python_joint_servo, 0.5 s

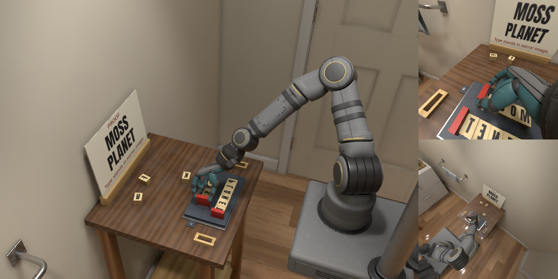R joints 67 47 60 125 7 6 -17, 464 56 57, -10 59 -80, 99 0 -13, 20, tips 13 17 104, 13 62 105, 6 38 53. Torso joints 578. Base. Camera 158 845 1021, 26 -71 -66, -94 -35 1
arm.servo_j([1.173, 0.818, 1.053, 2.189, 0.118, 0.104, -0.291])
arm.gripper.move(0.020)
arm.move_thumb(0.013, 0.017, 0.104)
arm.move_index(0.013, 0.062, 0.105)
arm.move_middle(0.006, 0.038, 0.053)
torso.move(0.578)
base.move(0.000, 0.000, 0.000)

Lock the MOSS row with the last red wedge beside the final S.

arm.servo_j([1.192, 0.889, 1.049, 2.169, 0.091, 0.107, -0.328])
arm.gripper.move(0.005)
arm.move_thumb(0.017, 0.058, 0.085)
arm.move_index(0.019, 0.022, 0.085)
